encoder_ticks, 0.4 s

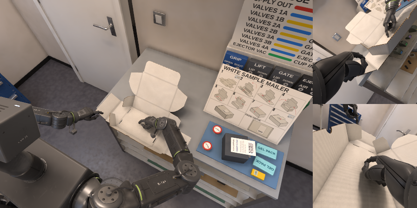R joints 54 36 -81 81 105 -42 -43, 485 -53 819, -18 21 -96, 36 92 13, 0, tips 27 65 79, 24 92 102, 4 33 53, -8 32 49, -18 31 46. L joints 32 79 -78 139 -8 -46 78, 376 216 889, 25 -6 -97, -91 32 -25, 0, tips 28 -66 80, 24 -92 102, 4 -34 53, -9 -32 49, -19 -32 46. Torso joints 763. Base. Camera 104 -388 1838, 46 30 -84, 49 -87 -5
2658,2456,1128,2966,3244,1574,1560,0,27,65,79,24,92,102,4,33,53,-8,32,49,-18,31,46,2416,2944,1160,3629,1961,1524,2939,0,28,-66,80,24,-92,102,4,-34,53,-9,-32,49,-19,-32,46,763,0,0,2048

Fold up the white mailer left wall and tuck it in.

2665,2447,1110,2954,3223,1568,1579,0,27,65,79,19,65,105,4,33,53,-8,32,49,-18,31,46,2265,2813,1078,3595,1602,1230,3195,0,28,-65,79,24,-93,102,4,-34,53,-9,-31,49,-19,-32,46,763,0,0,2048
